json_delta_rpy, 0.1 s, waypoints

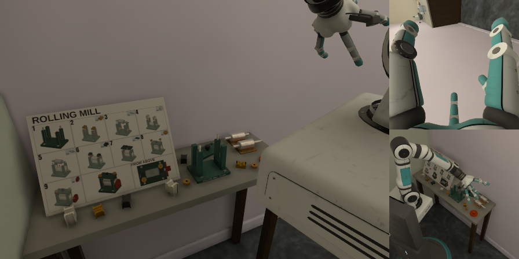R 326 -406 1300, -3 -87 -50, 90 20 -40, 146, tips 0 -99 142, 97 -32 142, 39 53 151, -46 63 148, -97 -32 142. Base. Camera 45 405 1364, 68 -57 -46, -64 -77 0

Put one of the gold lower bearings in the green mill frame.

{"arm": {"position": {"x": 0.1, "y": 0.6, "z": 0.2}, "grip": 0.83, "thumb": {"thumb_x": 0.0, "thumb_y": -0.1, "thumb_z": -0.2}, "index": {"index_x": -24.2, "index_y": 7.5, "index_z": 10.5}, "middle": {"middle_x": -7.6, "middle_y": -11.2, "middle_z": -0.6}, "ring": {"ring_x": 5.2, "ring_y": -7.2, "ring_z": 0.1}, "little": {"little_x": 24.2, "little_y": 7.5, "little_z": 10.5}}, "base": {"forward": 0.2, "left": 0.3, "turn_left": 0.0}}
